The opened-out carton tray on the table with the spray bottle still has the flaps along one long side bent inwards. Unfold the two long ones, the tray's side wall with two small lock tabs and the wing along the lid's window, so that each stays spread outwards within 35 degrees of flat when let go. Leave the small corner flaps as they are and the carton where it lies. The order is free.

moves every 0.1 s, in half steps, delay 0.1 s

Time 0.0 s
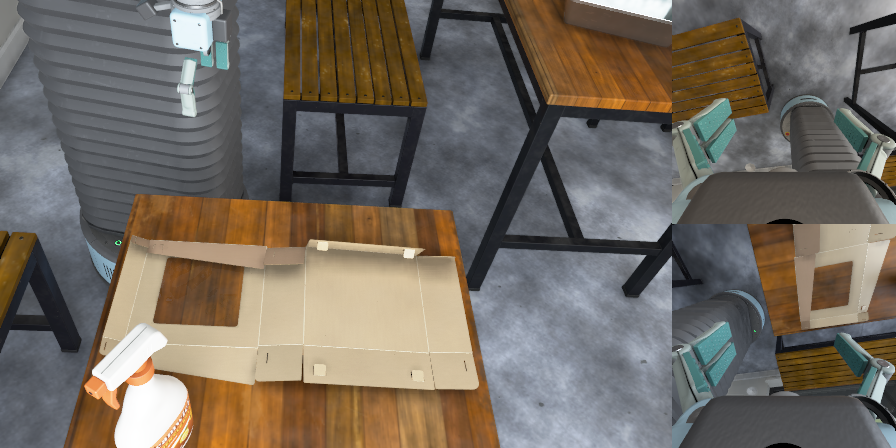C548 R462645447500600500484500401120e402581445 L548663598500600500484500401120e492625607

hold
R503500496499500498500
R510502481496496493500
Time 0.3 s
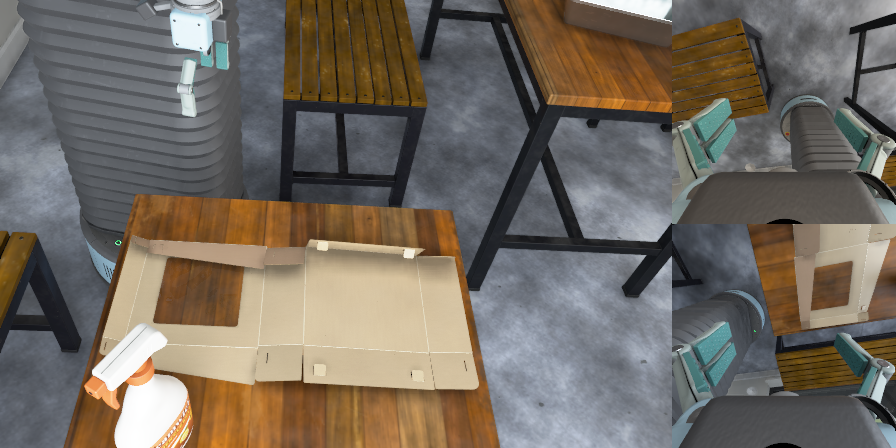C548 R462645446500600500484500401120e402581445 L548664598500600500484500401120e492625607

R526504455493492483500
R541508424489490474500
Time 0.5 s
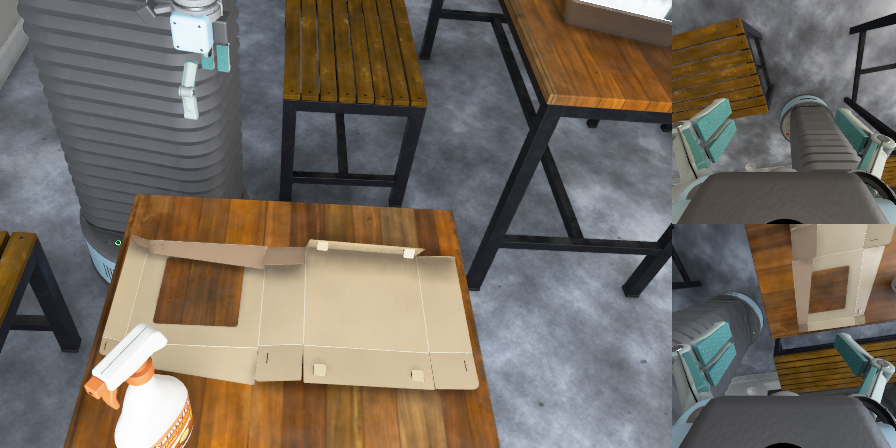C548 R464646443505600498487499401120e401584443 L548664598500600500484500401120e492625607

R550514394480488467500
R553526370473486467500
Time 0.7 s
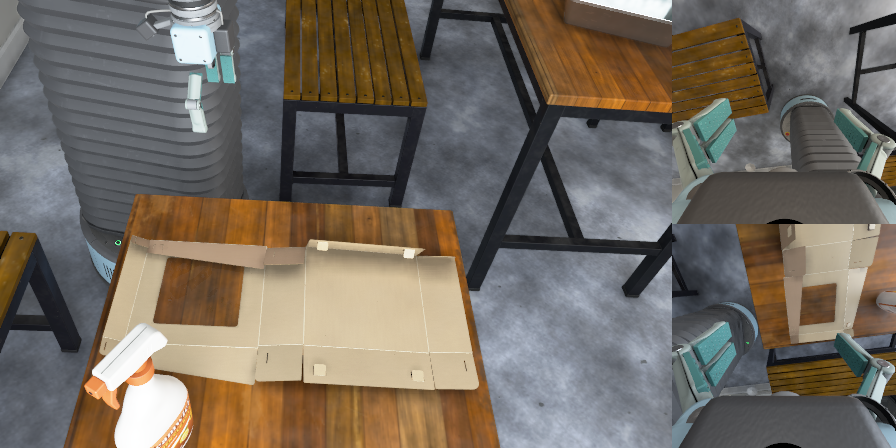C548 R469647432516598494491495401120e400592441 L548664598500600500484500401120e492625607

R550542360468486470500e505624488
R541562360464488479500
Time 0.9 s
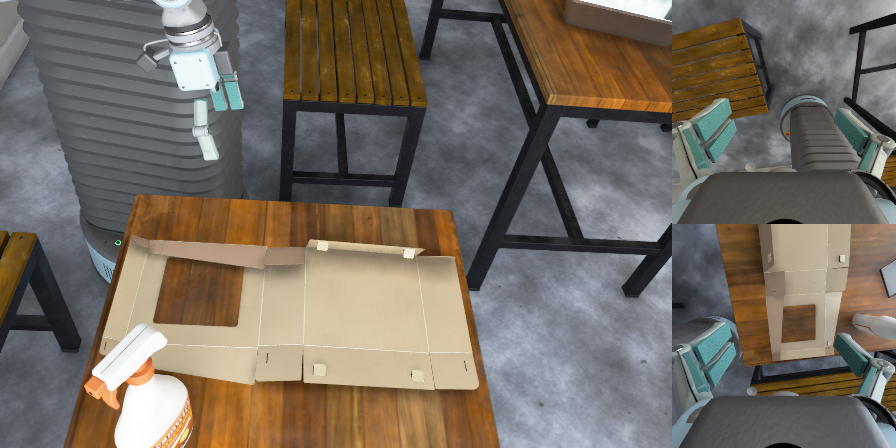C548 R473651418527595486495487401120e400603440 L548663598500600500484500401120e492625607

R537586375462490489500
R532608403464490501500
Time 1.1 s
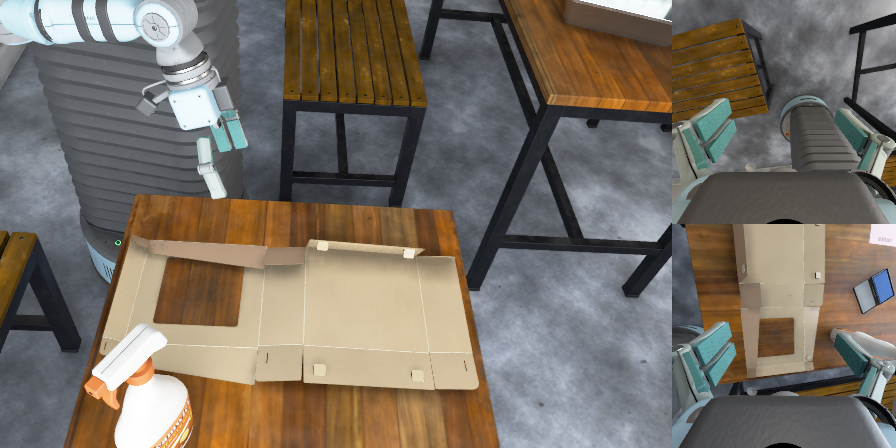C548 R477659405533592477499476403120e404619441 L548663598500600500484500401120e492625607

R531624436468486513500
R533630473474482523500
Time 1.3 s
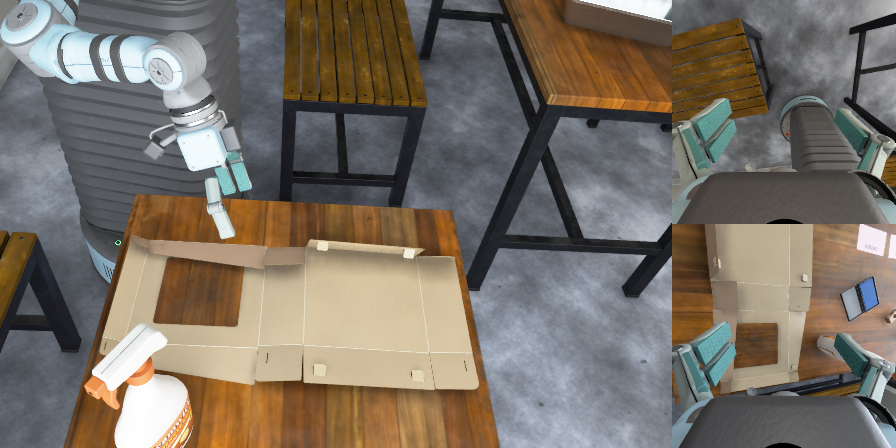C548 R480672397531590470505467406120e411631444 L548663598500600500484500401120e491625607

R537622505479478529500
R537604528484476529500
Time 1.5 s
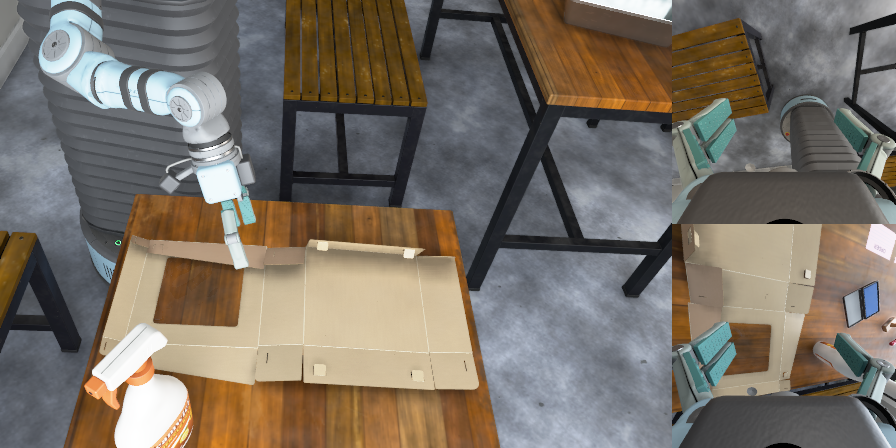C548 R484685397524591467516463409120e420640450 L548663598500600500484500401120e491625607

R534582538487476527500
R529558537491480521500
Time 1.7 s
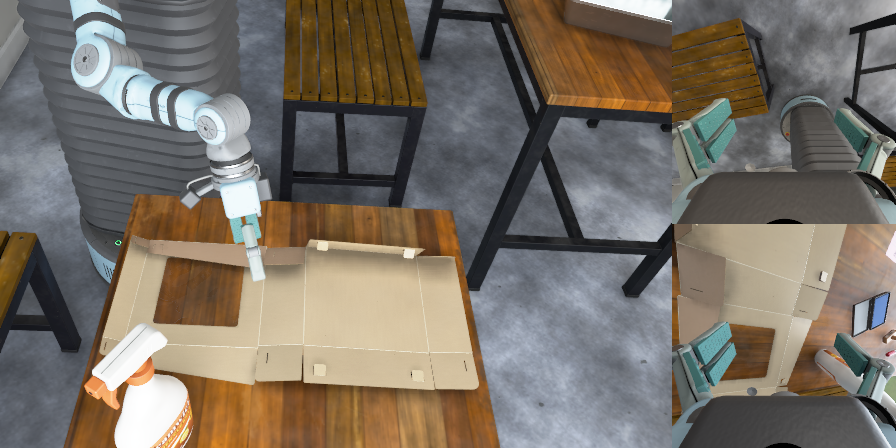C548 R487694401518592465528461412120e427646455 L548664598500600500484500401120e491625607

R519532526493486513500
R509514513497494506500
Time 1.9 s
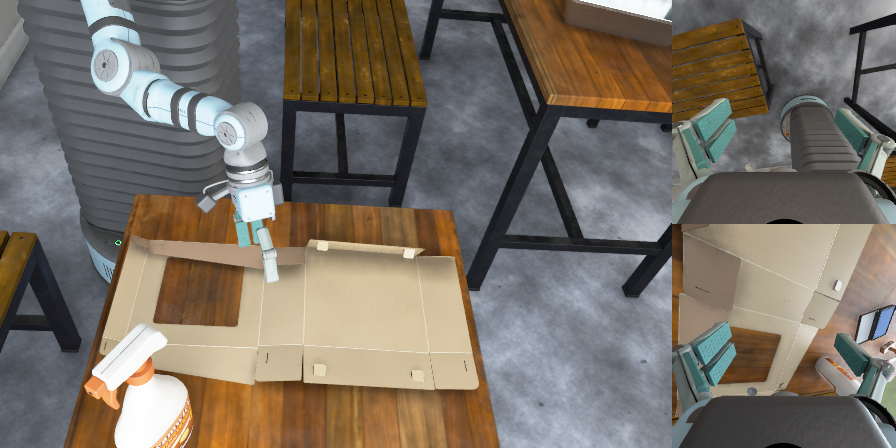C548 R490697404516592464534461415120e431648458 L548664598500600500484500401120e491625607

hold
hold
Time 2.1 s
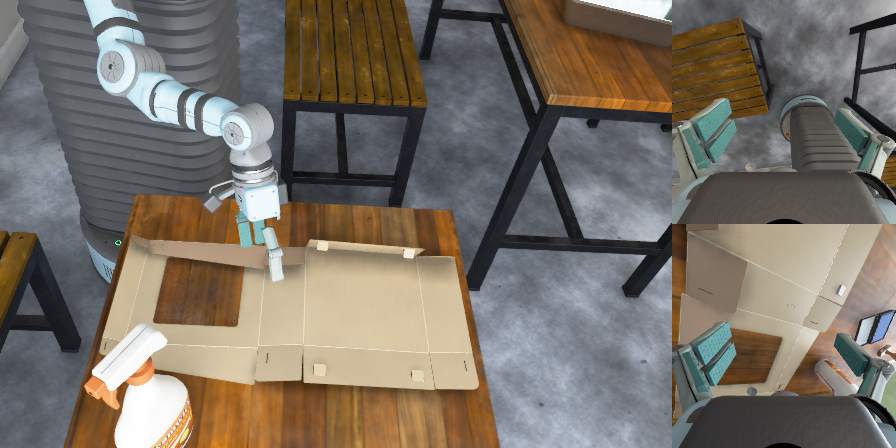C548 R490698404515592464535461415120e431648459 L548664598500600500484500401120e492625607

hold
R497508499500500500460
R496516497500500500460
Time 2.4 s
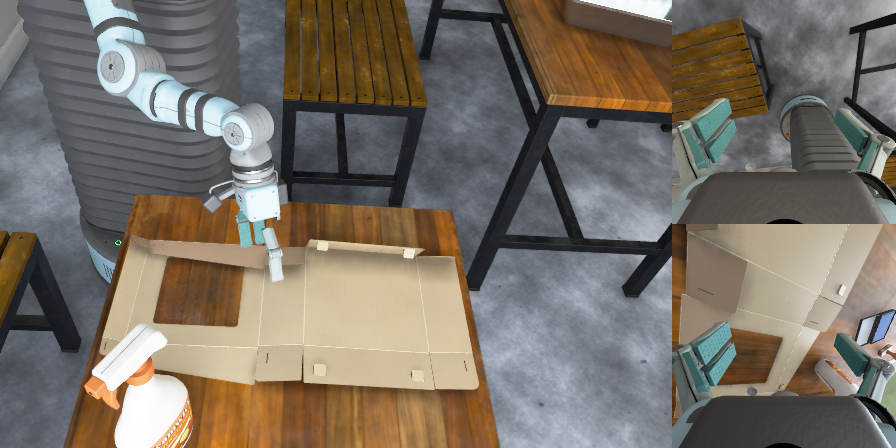C548 R490698404515592464535461415120e431648459 L548664598500600500484500401120e492625607

R497524499500500500460
R498530501500500500460
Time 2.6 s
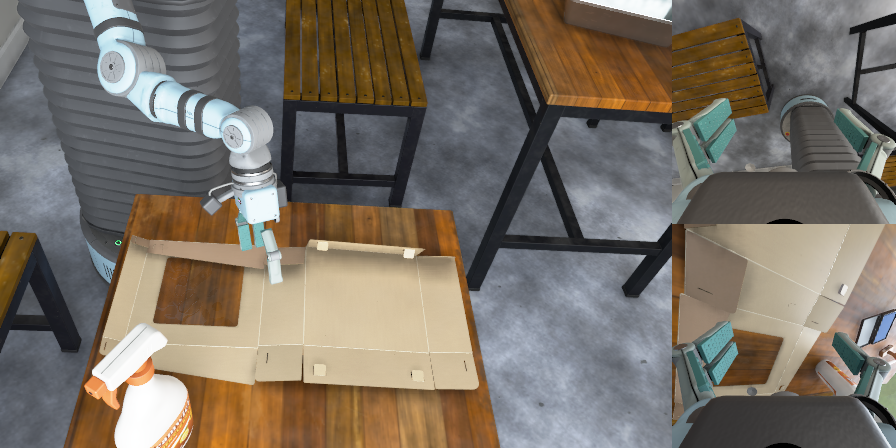C548 R489700404515592464535461415103e431648459 L548664598500600500484500401120e492625607

R500534500499500498460
R500538500500500500460
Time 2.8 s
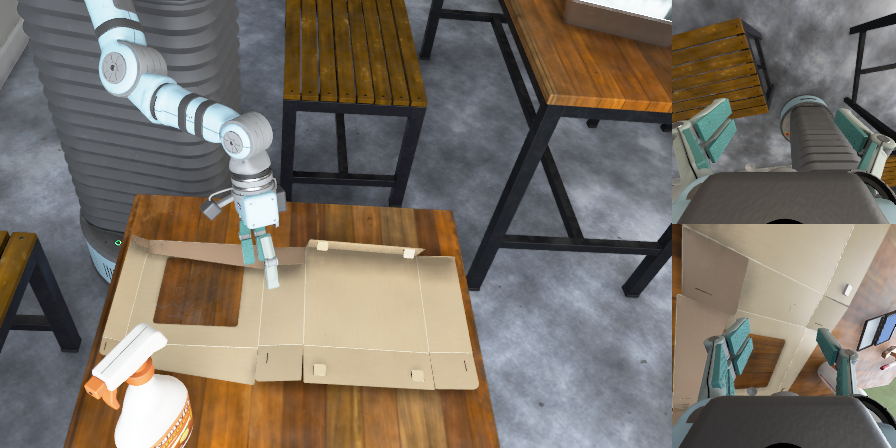C548 R489704404515592464535461415066e432649460 L548664598500600500484500401120e492625607

R500540500500500500460
R501540502500500500461
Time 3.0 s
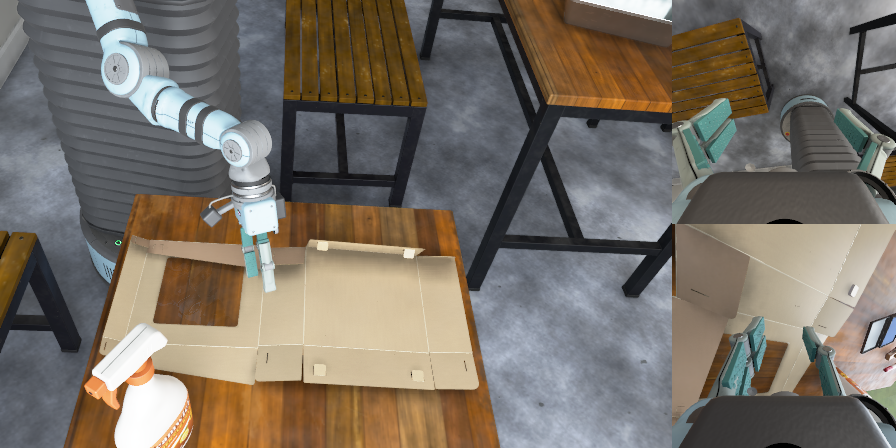C548 R489708404515592464535461415028e433650461 L548663598500600500484500401120e492625607

R501540502
R501540502
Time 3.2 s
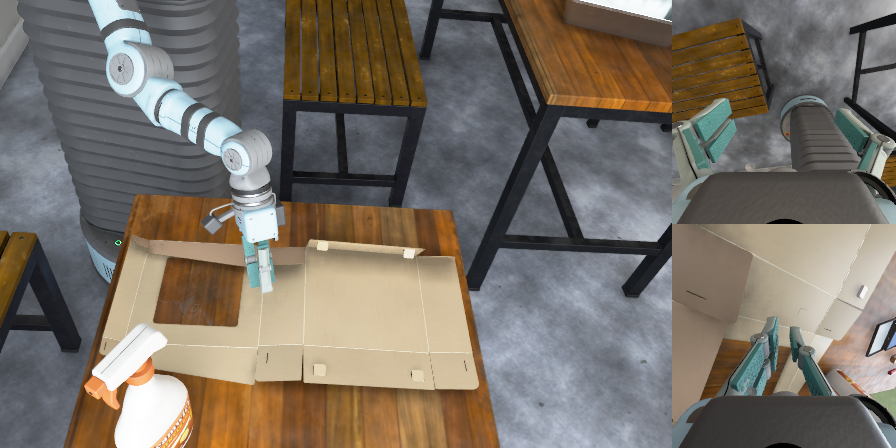C548 R489712404515592464535461415000e435650462 L548664598500600500484500401120e492625607

R498536501
R500532500
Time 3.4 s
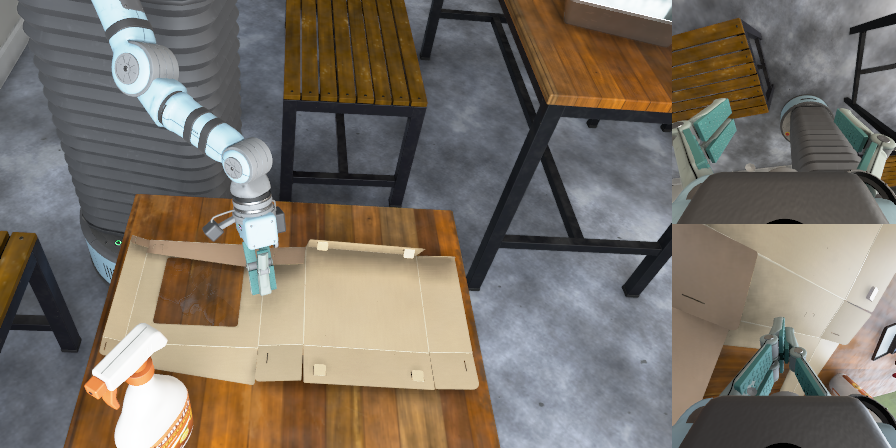C548 R489716404515592464535461415000e437650463 L548664598500600500484500401120e492625607

R500530500
R500526500
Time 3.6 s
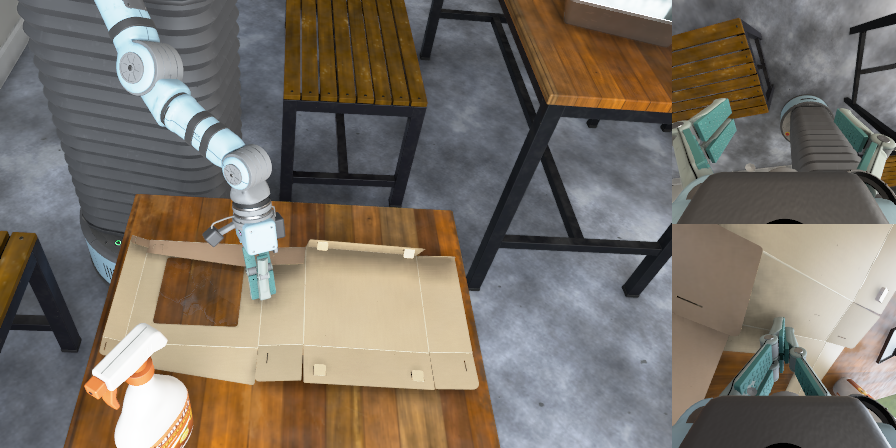C548 R489720404515592464535461415000e439649464 L548664598500600500484500401120e492625607

R498518501
hold
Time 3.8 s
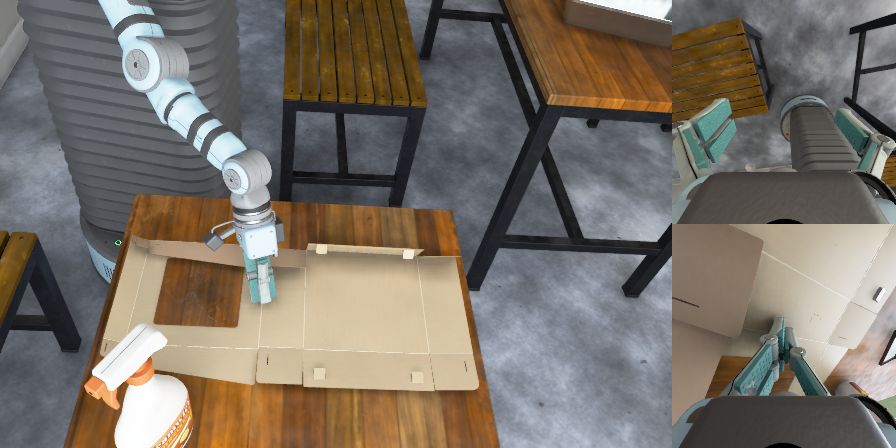C548 R489721404515592463535460415000e441647464 L548663599500600500484500401120e492625607

hold
R494490501
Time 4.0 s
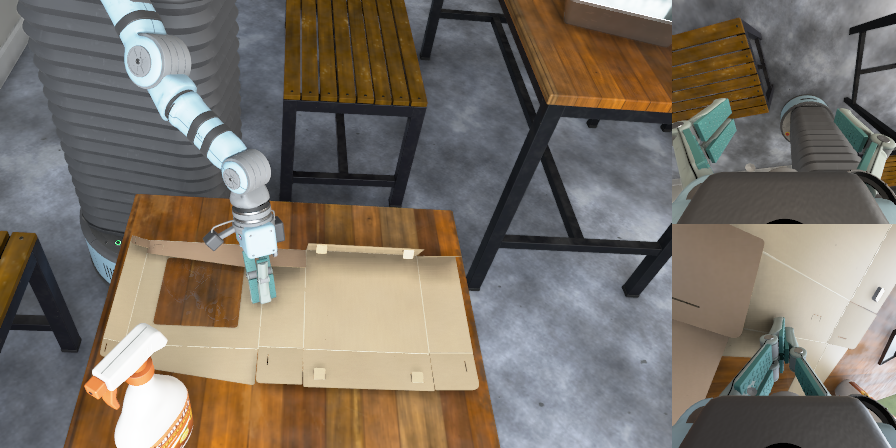C548 R489721404515592463535460415000e441648464 L547663599500600500484500401120e491625607

R487464505504504503500
R466438509506510506500
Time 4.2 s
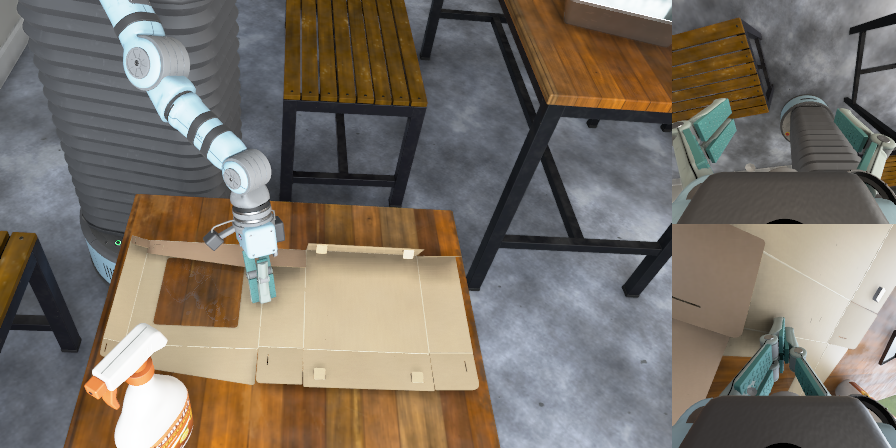C548 R489719404515592464535461415000e436651463 L548664598500600500484500401120e492625607

R441430521507514510500
R416450529508520514500
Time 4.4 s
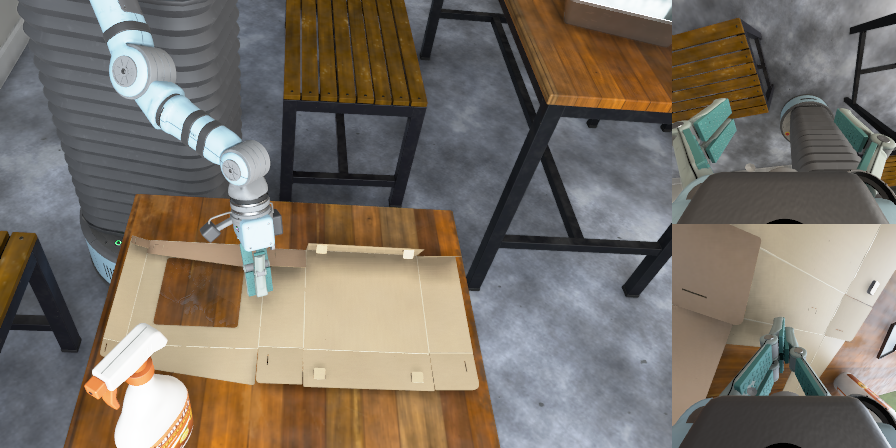C548 R485712405511593465532463413000e428652460 L548664598500600500484500401120e492625607

R401476535512526518500
R395494536513528520500
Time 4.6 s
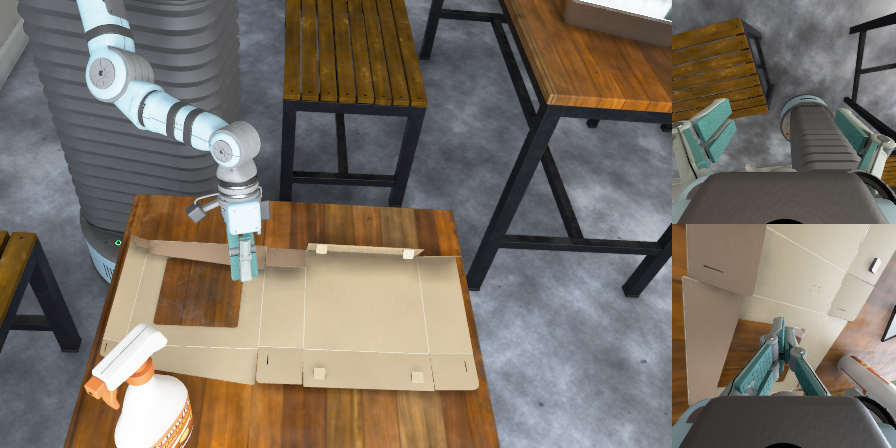C548 R476708409504594466527466410000e420652458 L548663598500600500484500401120e492625607

R392498535514528522500
R392498535514528522500
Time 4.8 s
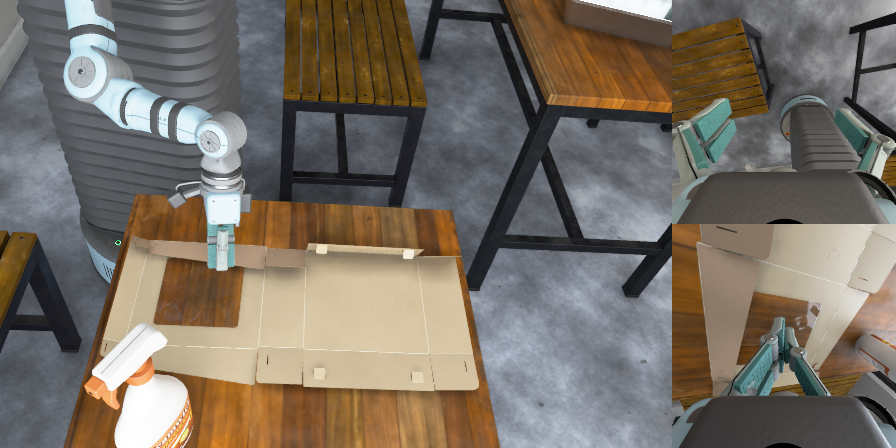C548 R466708412495595470520471406000e412651455 L548664598500600500484500401120e492625607

R390496536516530521500
R389496539516530521500
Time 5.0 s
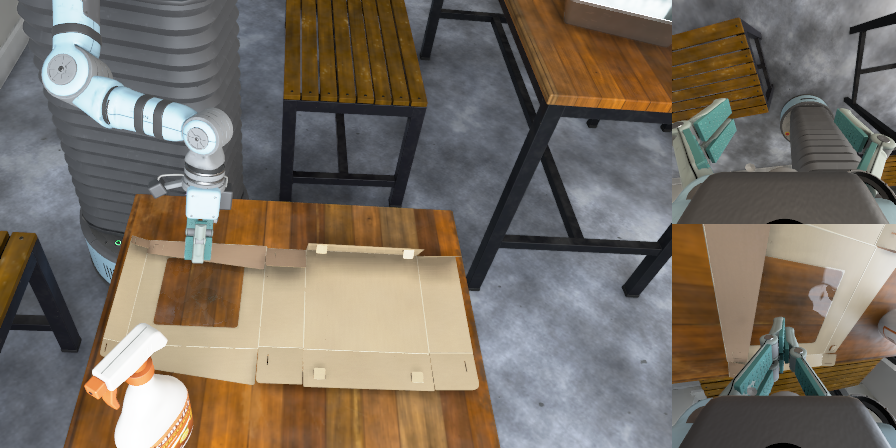C548 R455708416486596475513477404000e405648452 L548664598500600500484500401120e492625607

R391496538514530522500
R391500538514530522500
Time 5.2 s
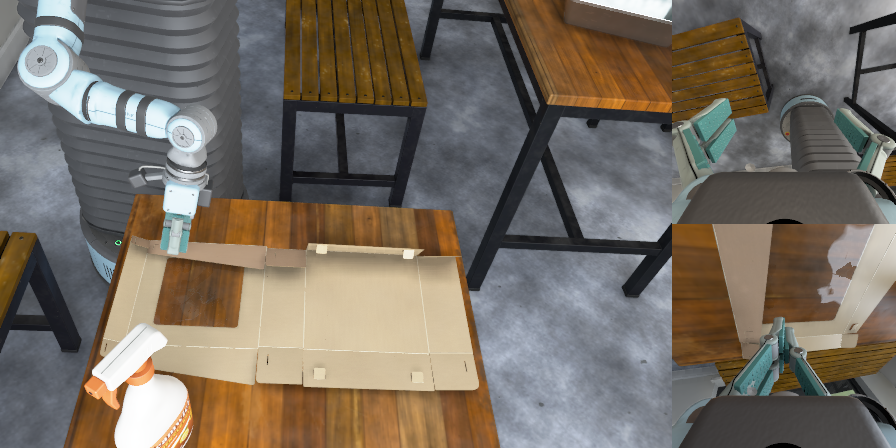C548 R444707420478596481504481402000e399643449 L548663598500600500484500401120e492625607

R398506534514528522500
R420522529511522517500
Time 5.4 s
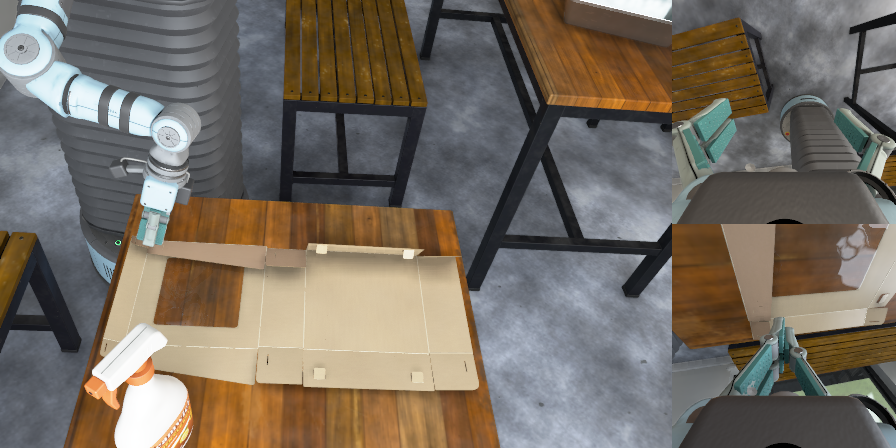C548 R433708423470595487495485401000e394637447 L548664598500600500484500401120e492625607

R449536519508514511500
R474542511
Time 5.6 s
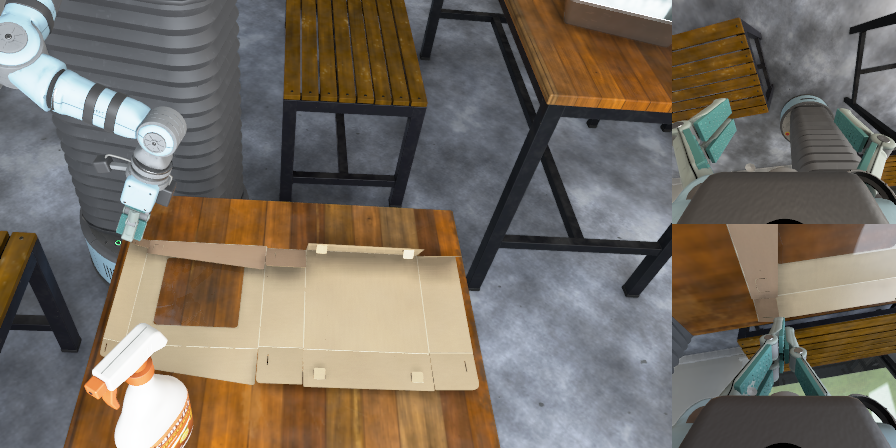C548 R426711426465593492489488401000e392637448 L548663598500600500484500401120e492625607

R491536505
R498528501501500502500
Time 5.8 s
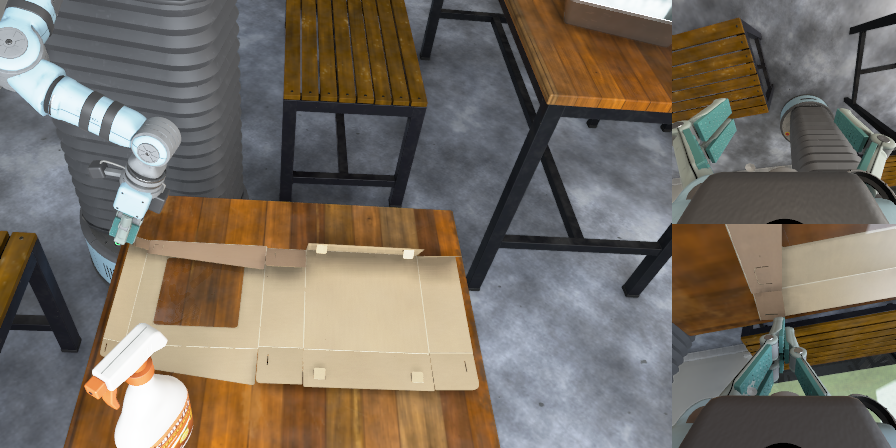C548 R424715427463593495488489401000e392642450 L548663598500600500484500401120e492625607

R500520500
R501512502
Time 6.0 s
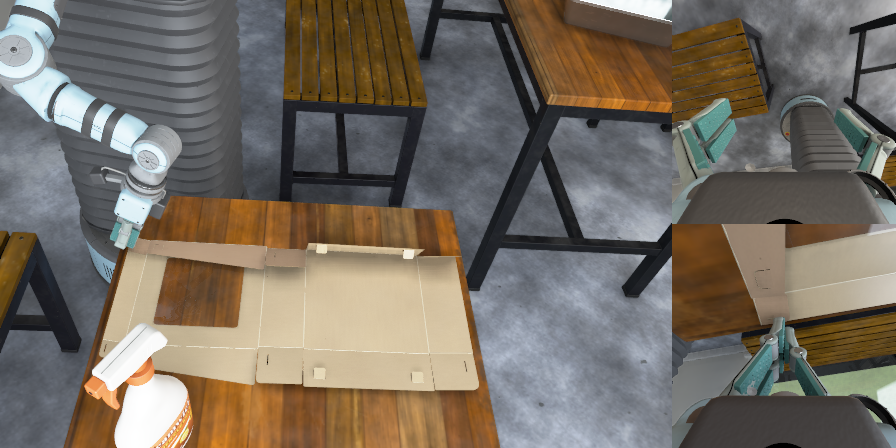C548 R424718427463593495488490401000e393644451 L548664598500600500484500401120e492625607

R501500502
R505478497501498497500
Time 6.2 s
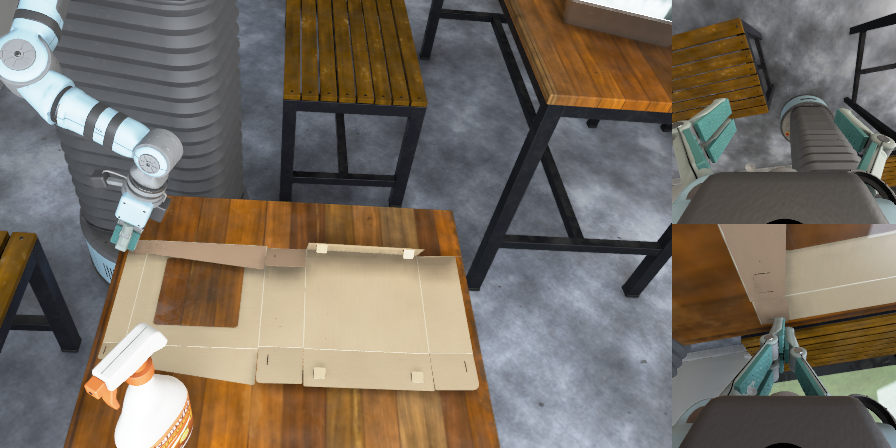C548 R424718427463593495488490401000e393645451 L548664598500600500484500401120e492625607

R514458492501494493500
R533460485503488485500
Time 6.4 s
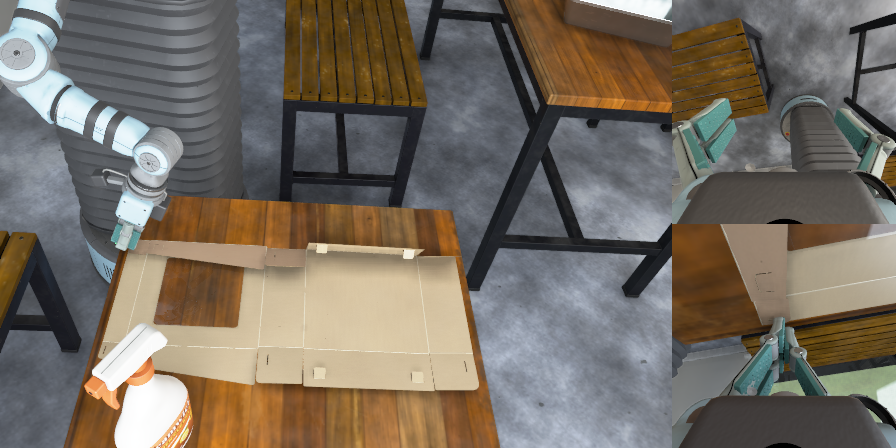C548 R425716426464593495489490401000e392640449 L548664598500600500484500401120e492625607

R550478482506482477500
R558494478505478472500
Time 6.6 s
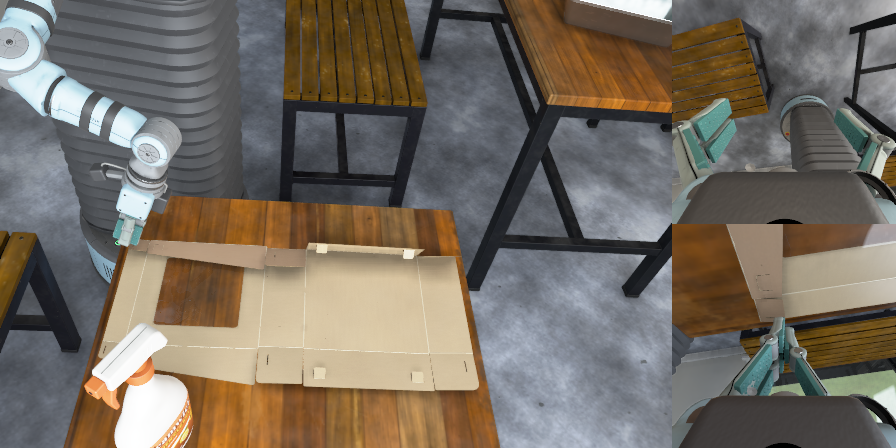C548 R429712425470595494493491401000e393636447 L548663598500600500484500401120e492625607

R560500477506476469500
R561502474505476468500
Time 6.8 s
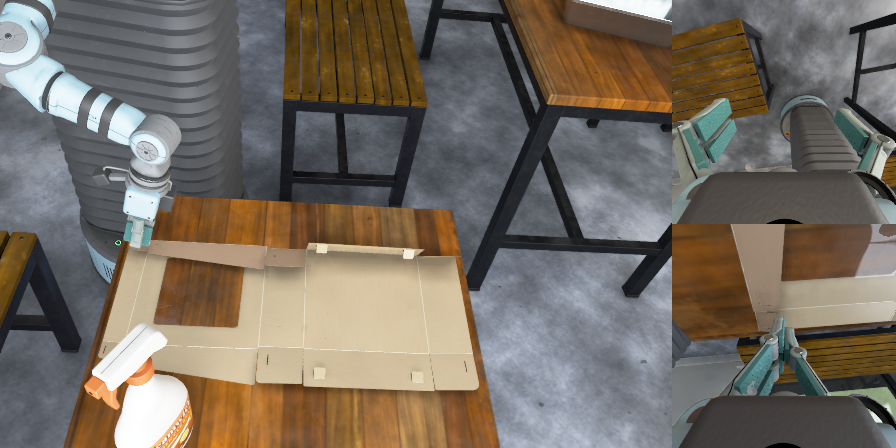C548 R434712423480598494500494400000e393635447 L548664598500600500484500401120e492625607

R561502474504478469500
R552502479502482474500
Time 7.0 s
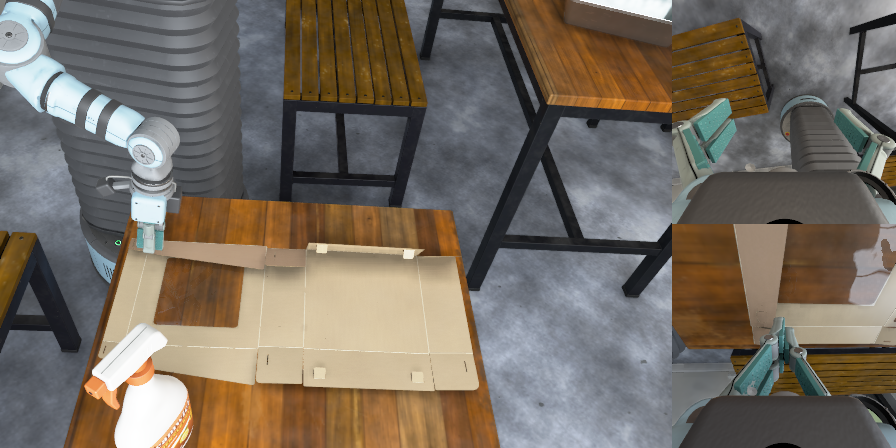C548 R441712420491599495508496400000e394635446 L548664598500600500484500401120e492625607

R542500484503484480500
R525500491502490487500
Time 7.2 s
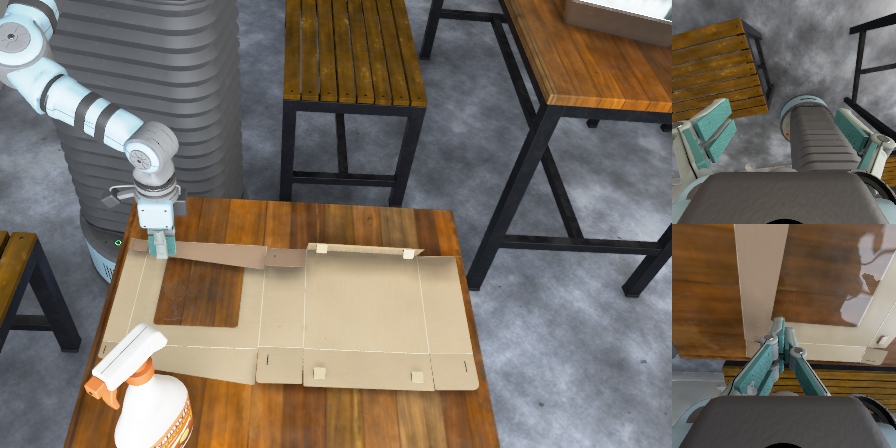C548 R446712418501600497515497401000e396637447 L548664598500600500484500401120e492625607

hold
hold
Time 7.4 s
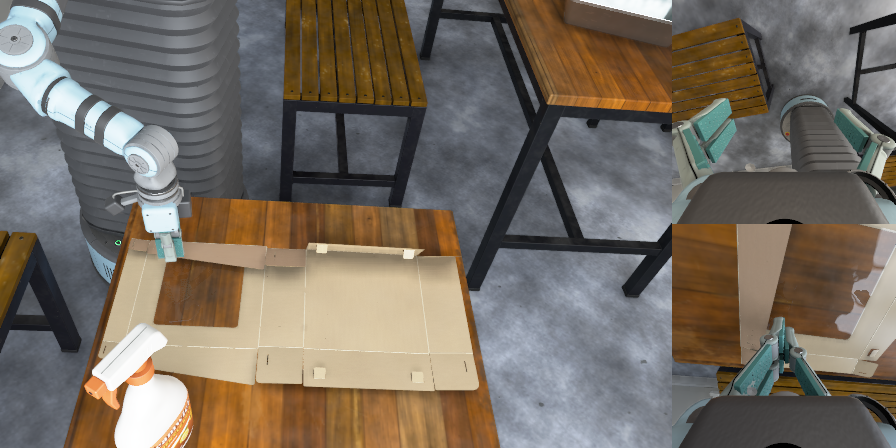C548 R448712417503600497516497401000e396637447 L548664598500600500484500401120e492625607

hold
R503508501
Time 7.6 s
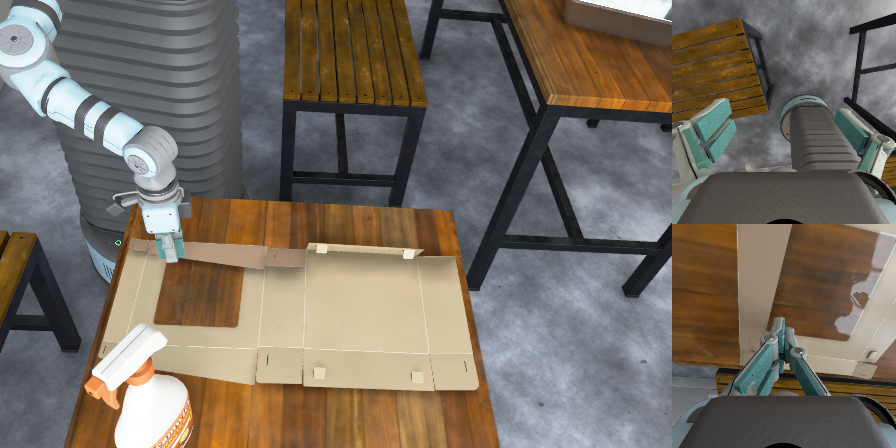C548 R448712417503600497516496401000e396637447 L548664598500600500484500401120e492625607

R503516501497500499500
R505524502
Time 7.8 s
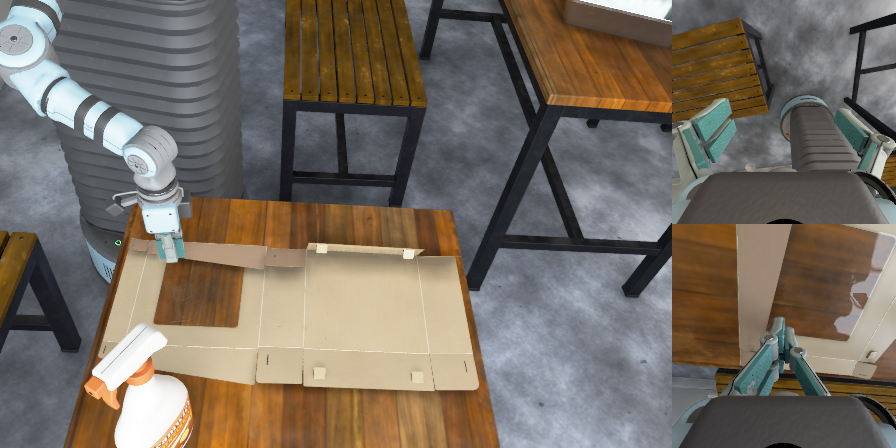C548 R448714417503600497516496401000e396639448 L548663598500600500484500401120e492625607

R504528503
R503526501
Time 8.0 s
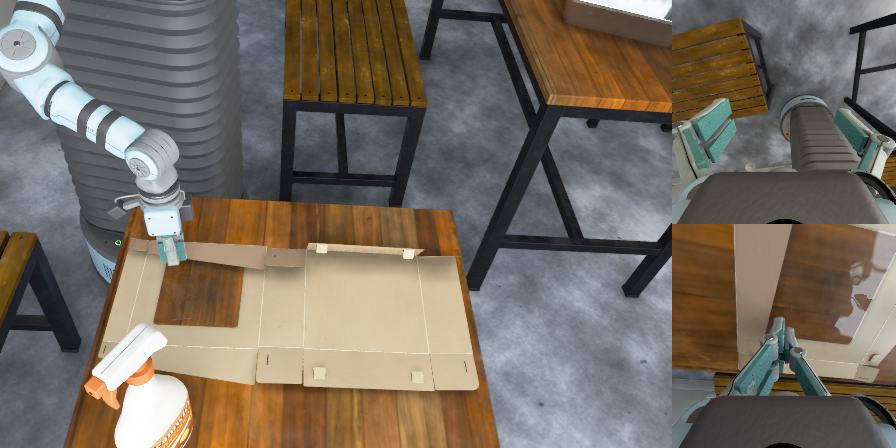C548 R448716417503600496516496401000e397642449 L548664598500600500484500401120e492625607

R499520503
R499512507
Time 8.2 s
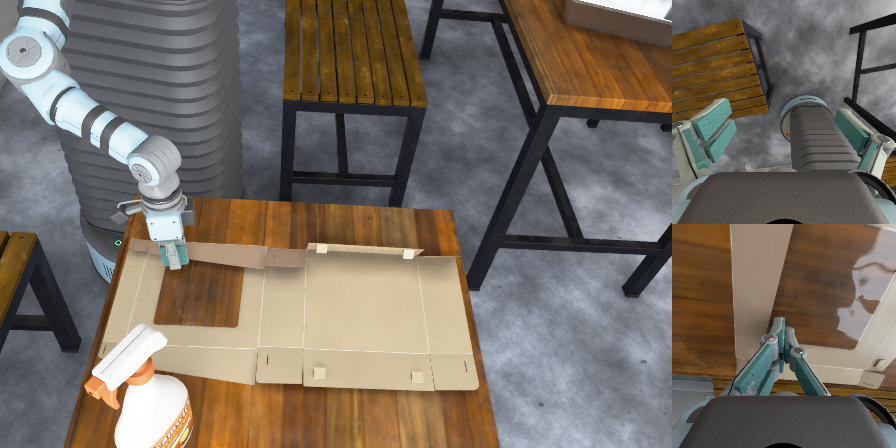C548 R449719417504600496516496401000e398644450 L548664598500600500484500401120e492625607

R499508510
R499504512
